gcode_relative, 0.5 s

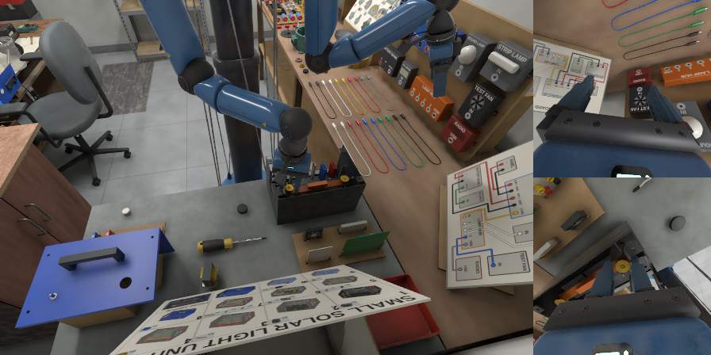R 417 74 134, 0 0 -100, -41 -91 0, 33. L 271 549 316, 19 32 -93, -87 50 0, 94. Base. Camera 861 -78 726, -63 12 -76, 20 98 -1

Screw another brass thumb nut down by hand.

T1 G91 G1 X-0.2 Y0.3 Z-3.9 A0.1 B-0.1 C2.7 S32.7
